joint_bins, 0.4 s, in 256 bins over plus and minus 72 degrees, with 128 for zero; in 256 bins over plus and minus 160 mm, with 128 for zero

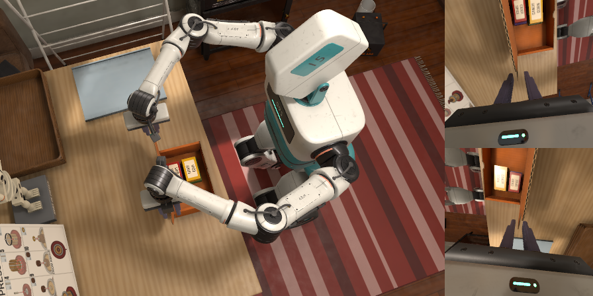R joints 110 13 -96 62 -75 103 -38, 537 -105 213, -4 -11 -99, 100 -5 -3, 20. L joints 112 21 -102 64 -74 101 -53, 553 178 212, -3 12 -99, -100 7 3, 30. Torso joints 280. Base. Camera 547 502 1588, -14 -32 -93, -95 32 4

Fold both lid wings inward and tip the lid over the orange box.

124 131 127 134 126 123 131 39 124 131 127 133 125 123 129 40 128 128 128 128
